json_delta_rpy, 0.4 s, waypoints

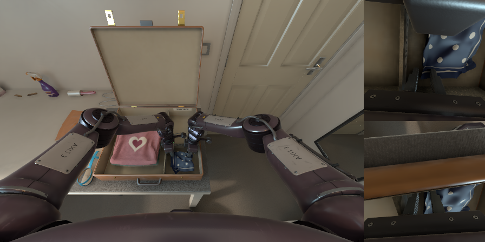R 497 -44 39, -12 13 -98, -99 0 12, 24. L 498 56 39, -12 -14 -98, -99 0 12, 24. Base. Head 0 52. Camera 133 0 815, 62 0 -79, 0 -100 0

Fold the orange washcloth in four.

{"right": {"position": {"x": 1.3, "y": -0.3, "z": 2.0}, "rotation": {"roll": 0.0, "pitch": -1.9, "yaw": 0.0}}, "left": {"position": {"x": 2.1, "y": -0.1, "z": 1.0}, "rotation": {"roll": -0.1, "pitch": -1.9, "yaw": 0.0}}, "base": {"forward": 0.0, "left": -0.2, "turn_left": 0.0}, "head": {"pan": 0.1, "tilt": 0.0}}
